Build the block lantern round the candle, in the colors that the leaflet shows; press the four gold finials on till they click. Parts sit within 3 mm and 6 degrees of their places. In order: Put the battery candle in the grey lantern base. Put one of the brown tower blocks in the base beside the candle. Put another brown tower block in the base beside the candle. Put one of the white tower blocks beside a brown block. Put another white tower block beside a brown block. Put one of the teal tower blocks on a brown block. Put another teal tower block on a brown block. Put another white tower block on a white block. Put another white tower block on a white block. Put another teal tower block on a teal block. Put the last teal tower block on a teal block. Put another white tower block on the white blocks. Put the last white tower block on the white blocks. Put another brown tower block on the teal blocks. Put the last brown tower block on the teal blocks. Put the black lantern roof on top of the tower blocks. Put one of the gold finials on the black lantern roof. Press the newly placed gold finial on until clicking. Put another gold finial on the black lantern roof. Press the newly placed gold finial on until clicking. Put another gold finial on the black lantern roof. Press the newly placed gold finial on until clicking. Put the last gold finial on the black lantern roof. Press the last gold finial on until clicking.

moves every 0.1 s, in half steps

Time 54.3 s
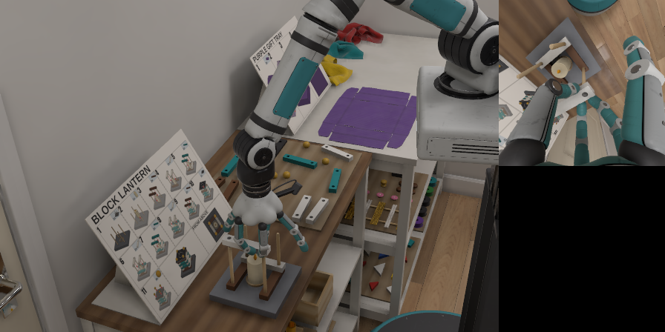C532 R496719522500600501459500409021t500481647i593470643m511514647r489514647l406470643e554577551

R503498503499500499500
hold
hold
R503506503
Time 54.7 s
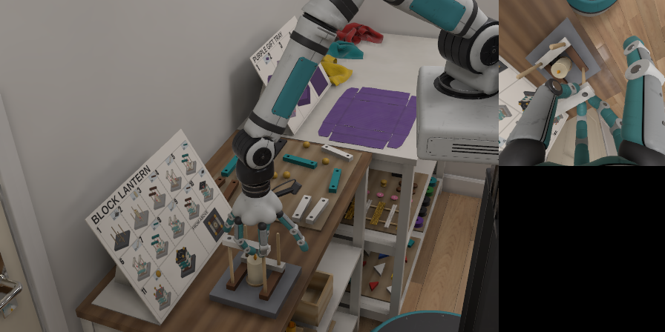C532 R496719522500600500459500409021t500481647i593470643m511514647r489514647l406470643e554577551

R503516503500498500500
R501518501
R501518501
R501526501
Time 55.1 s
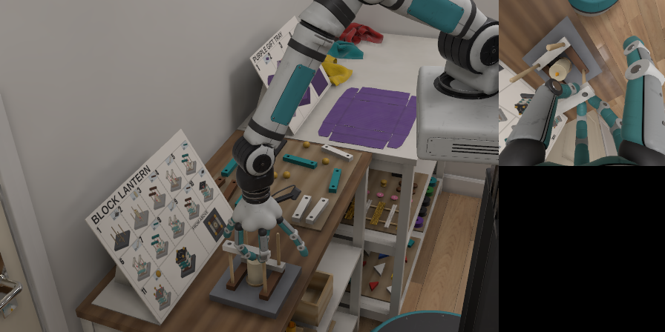C532 R496724522500600500460500408021t500481647i593470643m511514647r489514647l406470643e552579550

R503540503
R501556501
R503568500
R503572500
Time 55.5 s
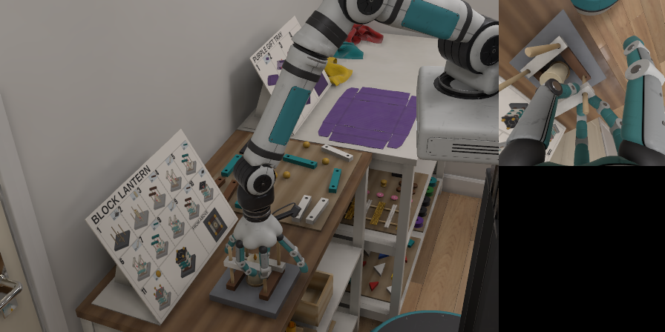C532 R496737522501600500460501408021t500481647i593470643m511514647r489514647l406470643e548588548

R503568503t500506497m501497498r499496498
R503554503t500502499m500499499r500499499
R501538501t500499500m500501500r500501500
R503518500
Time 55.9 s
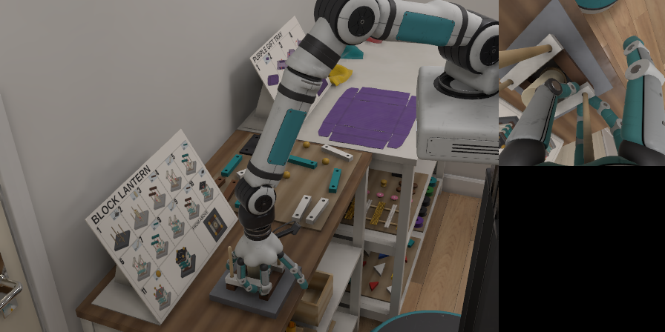C532 R496748522501600500460501408023t500479647i593470643m511515647r489515647l406470643e544597546

Rt500499500m501501500r499501500
Rt500499500
Rt500497500m503502500r497502500
Rm503503500r497502500
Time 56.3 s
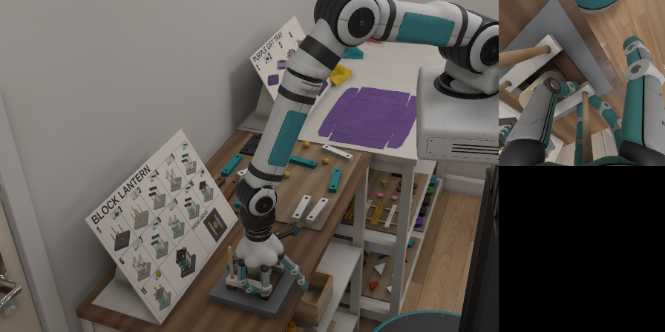C532 R496748522500600500460500408027t500477647i593470643m513517647r488516647l406470643e544598546

Ri506498496r498503500l494498496
R501494501t500500499i512496492m501502500l488496492
R501476501i513496492l487496491
R503454503i511496492l488496491
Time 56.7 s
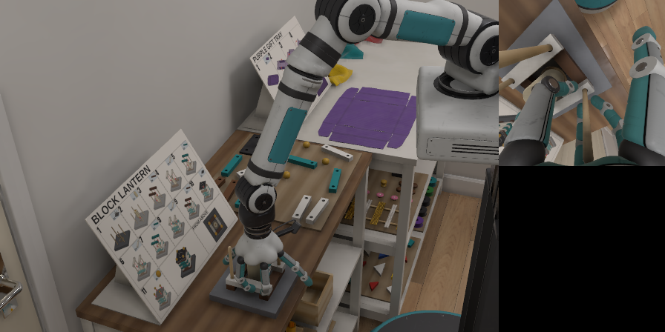C532 R496745522500600500460500408031t500476646i605466636m514519647r486519647l395466636e544596546

R503424503i509497493l491497493
R503402503l494498495
R503392503
R508398512500502500500i503499497l498499498
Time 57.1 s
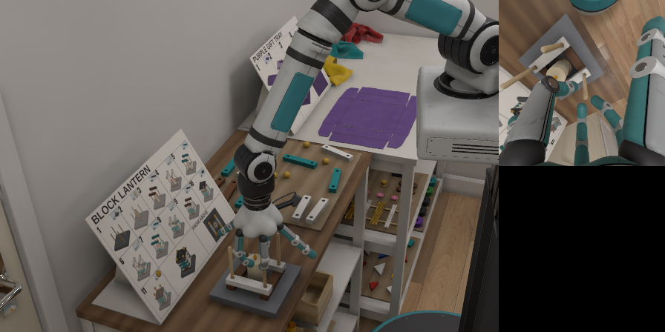C532 R496725523500600500460500408031t500477646i611464631m514519647r486519647l388464630e551582549

R522424539500508500500
R535458571500518500500m499500500
R542488588500528500500i503499497
R544508593500534500500i503499497
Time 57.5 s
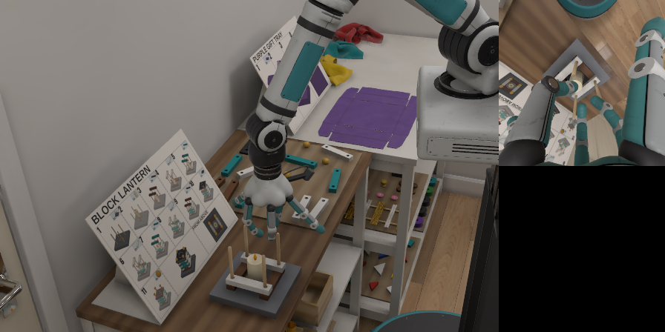C532 R503717537499600500446499416031t500477646i611464631m513519647r486519647l387463629e557571558

R545516594501536499500
R546518593501536499500
R545518591500536500500
R545520591500538500500
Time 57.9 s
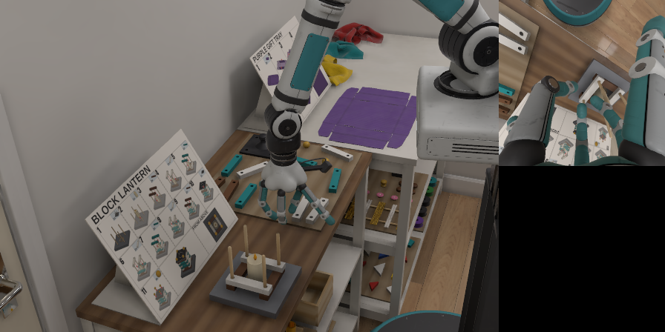C532 R513722557500600500426500433031t500477646i611464631m513519647r486519647l387463629e556568567

R544522593500538500500
R544524593500536500500
R545524591501536499500
R545524591503538500500
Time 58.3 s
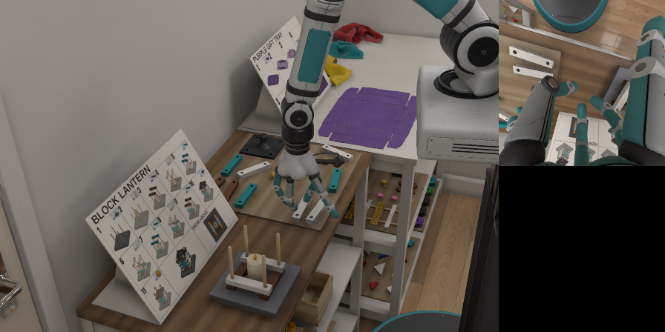C532 R522727576500600500410500456031t500477646i611464631m513519647r486519647l387463629e554568577

R545526591501538501500
R545528591500536500500
R545528591500536500500
R544526590501538499500
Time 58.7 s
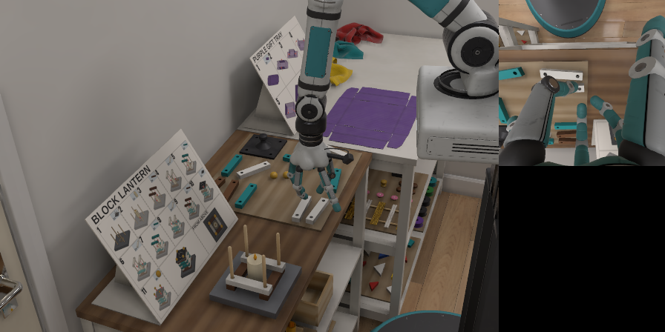C532 R531733596500600500402500483031t500477646i611464631m513519647r486519647l387463629e552571591

R544528590501538499500
R544528590500536500500
R545528591501536501500
R544526593501536501500
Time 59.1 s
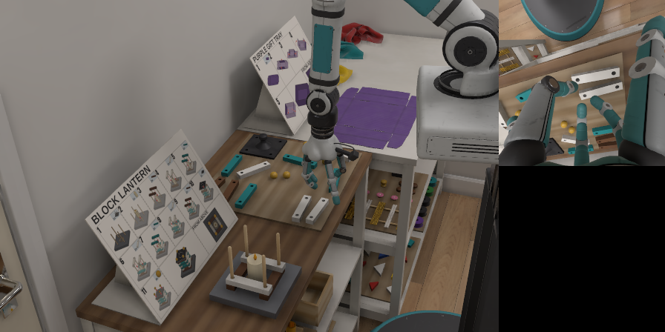C532 R540740615500600500401500510031t500477646i611464631m513519647r486519647l387463629e552575608

R545528591500530500500
R542528588500522500500
R535522571500514500500
R524514551
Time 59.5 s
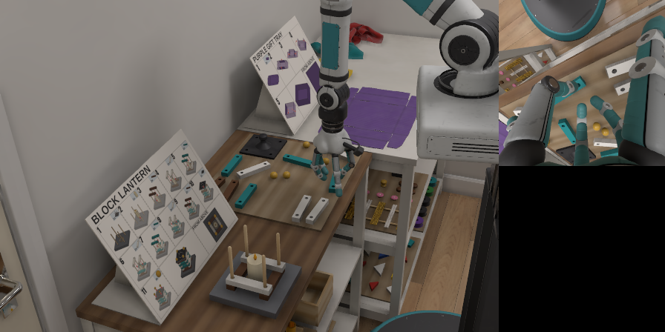C532 R548745632500600500403500525031t500477646i611464631m513519647r486519647l387463629e557581624

R511506527
hold
hold
R501498499
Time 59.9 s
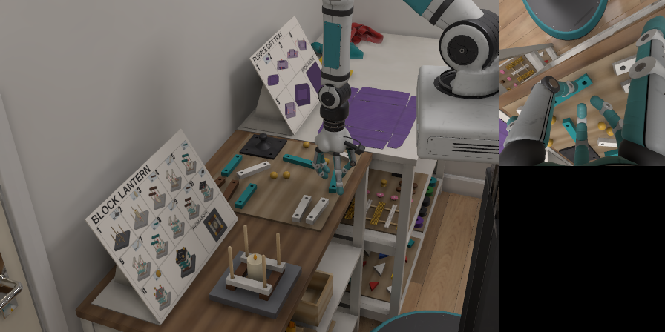C532 R549746634500600500403500524031t500477646i611464631m513519647r486519647l387463629e558582627

hold
hold
hold
R501498499
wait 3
R501520499
R501540499t500501500i501499498m499498500r502498499
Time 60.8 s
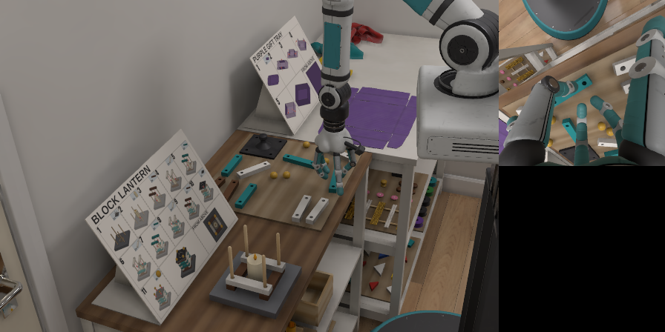C532 R549747634500600500403500524031t500477646i611464631m513519647r486519647l387463629e557583628

R500546500t500504500m497496500r504495499
R501540501m497495500
R503524500t500504500m497495500r503496500
Rr501498500
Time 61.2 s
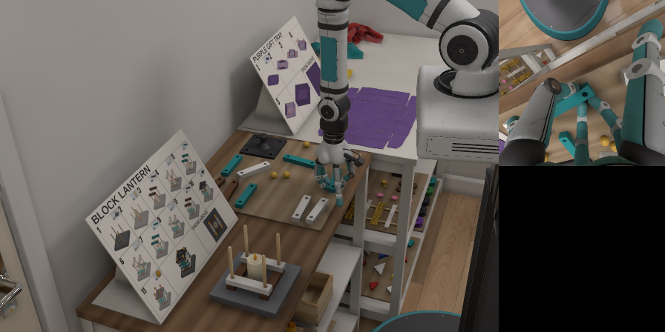C532 R549756634500600500403500524022t500479647i609464633m511515647r490515647l387463629e554592630

Rt500503498i503499497m499498498r501498499l501500500
Rt500506497i501500500m498496497r502496497l504501503
R500496500i498501502l506502506
R500478500t500506497i496502503m498496498r502495498l505502505
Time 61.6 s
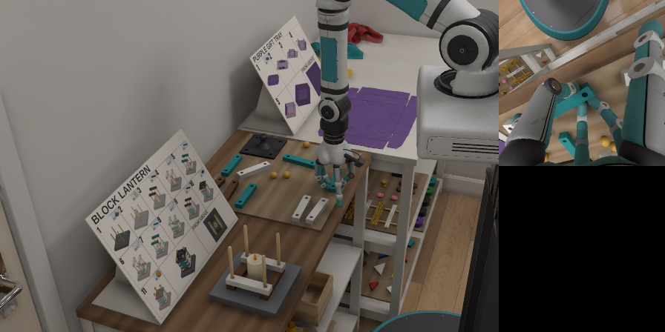C532 R549756634500600500403500524021t500480646i608465633m510515646r490515646l393465635e554591630

R503452500i495502504l503501503
R503422500i495502504l503501503
R501400499i494502504
R496390493
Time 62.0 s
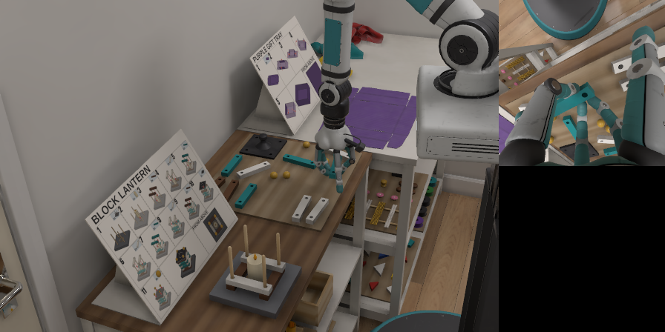C532 R549741634500600500403500524020t500480646i602467638m510515646r490514646l397466638e560577625

R491390484
R479402465500502500500t500506498i496501502r501495498
R464418446500504500500
R451444425500504500500i496501502l499500500
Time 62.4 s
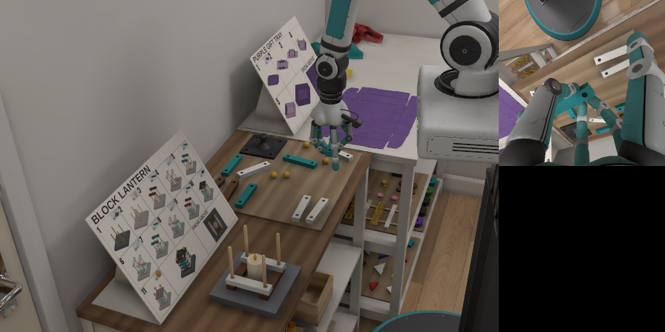C532 R544720627500600501403500526021t500480647i597468641m510515646r490514646l399467639e570560611

R443466414499504499500
R439484409497504500500
R438494411499504501500t500506497i498501501l501500501
R439498409499504501500m499495499l503501502
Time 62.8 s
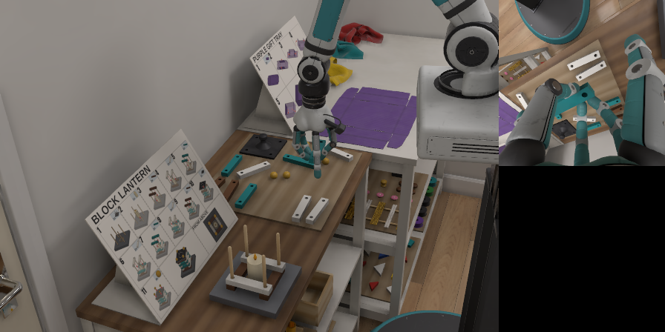C532 R531715608500600501404500529020t500480647i594469642m510515646r490514646l398467639e567558597

R438498408499506501500
R438498408499506501500l501500500
R441500408499504501500l501500500
R439500409499504501500l501501501
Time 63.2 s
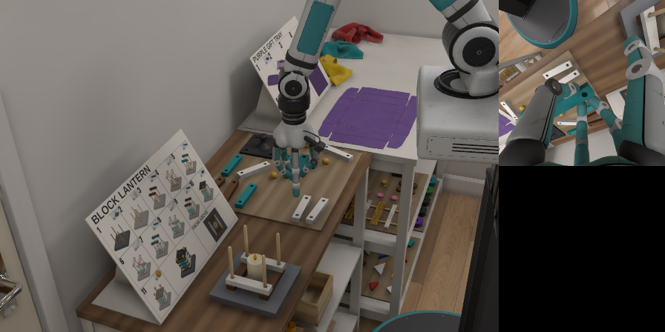C532 R518715588500600501405500533020t500480647i593470643m510514647r490514646l401468640e562561586

R439500409499504501500l504501502
R439500409497504500500
R439502409497504500500l501500501
R438502411499504501500l502501501
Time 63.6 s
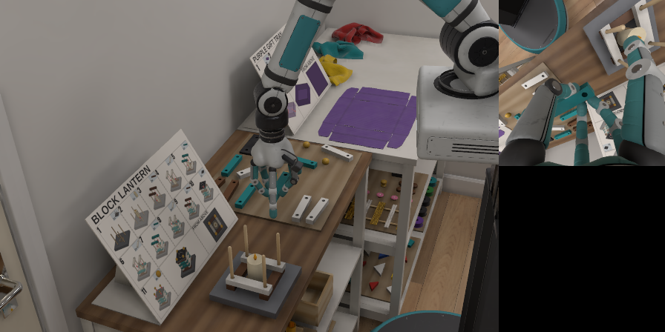C532 R504716568500600500407500536020t500480647i593470643m510514647r490514646l404469642e557566575

R439504412499506501500
R441504411499506501500l499500499
R441506411499504501500r501495498l501500500
R441508411500504500500
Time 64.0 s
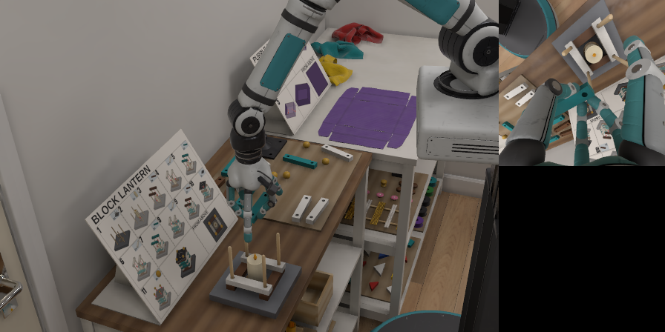C532 R491717549500600500408500539020t500480647i593470643m510514647r490514646l405469642e551574565

R443508414
R454506431499502501500
R468502453
R486500478
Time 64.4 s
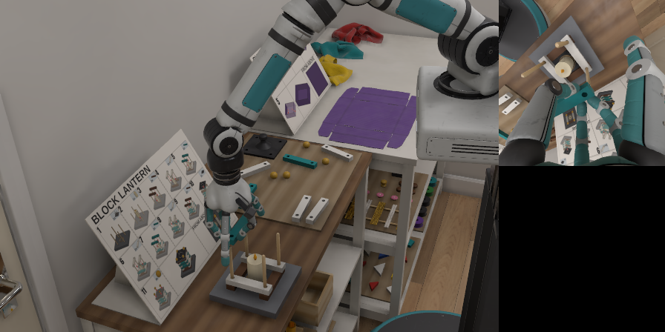C532 R480719533500600501409500541020t500480647i593470643m510514647r490514646l407469643e547583557

R497498494
hold
hold
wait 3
R503496503
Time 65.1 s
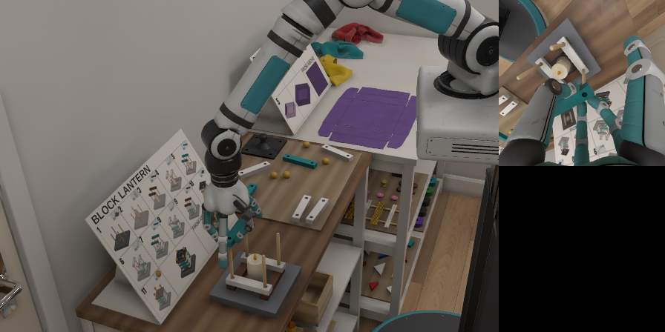C532 R480719532500600500409500541020t500480647i593470643m510514647r490514646l407469643e547583557

Rm500495498r500495498
hold
R501498501
hold
R501502501500498500500
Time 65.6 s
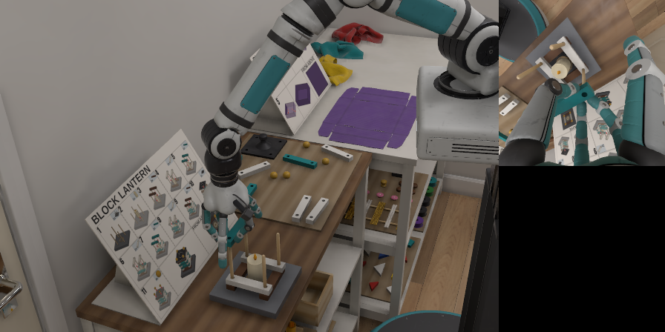C532 R479719532500600500409500541020t500480647i593470643m510514647r489514646l407469643e547583557

R501510501
R503516503500498500500
R503518503500498500500
R503526503
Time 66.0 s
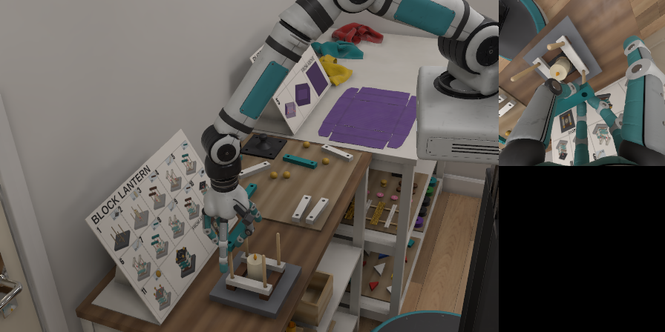C532 R479723533500600500408500539020t500480647i593470643m510514647r489514646l407469643e546585557

R501542501
R501562501
R501578501
R503578503t500504498m500498499r500498499
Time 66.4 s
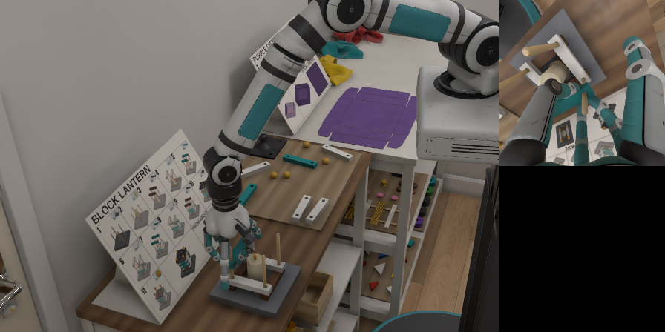C532 R479737533501600500408500539020t500480647i593470643m510514647r489514646l407469643e541594555

R504562502t500501500m499500500r501500500
R503538500t500499500m500501500r500501500
R503516500m501501500r499501500
R501500501t500499500
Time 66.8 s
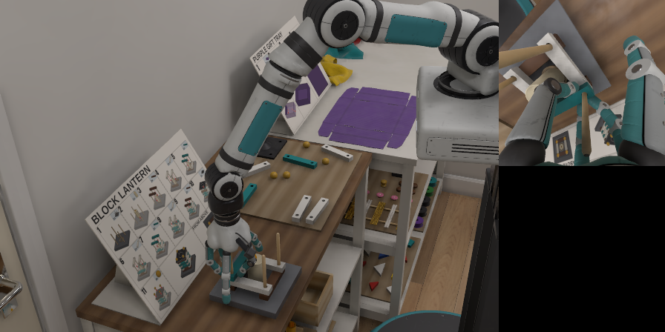C532 R479745533500600500408500539024t500478647i593470643m510516647r489515647l407469643e539602554

Rt500499500m502501500r498501500
Rt500496500m502502500r498502500
Rt500497500m502502500r498502500
Rt500499500i507498496m502503500r498502500l493498496
R501486501i513496492r499502500l488496492
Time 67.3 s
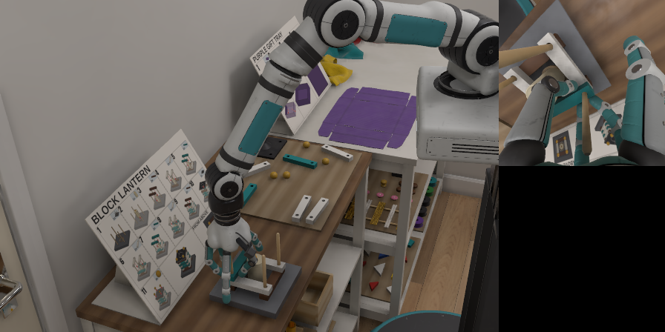C532 R479745533500600500408500539029t500475647i594469642m512518647r487517647l406469643e539602554

R501466501t500502499i515495490l485495490
R501438501i511496491l487496491
R504412502i508497493l491497493
R505396506m500500499
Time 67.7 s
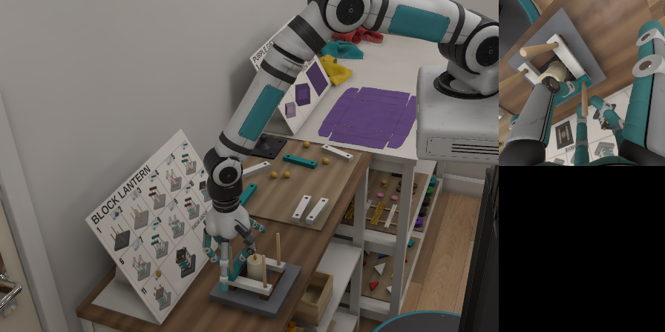C532 R479733533500600500408500539030t500477646i609465632m513519647r486518647l389464631e542592555

R508394515500498500500
R516418539500494500500l499500499
R530458572500486500500i501500499l499500499
R541492595501476499500
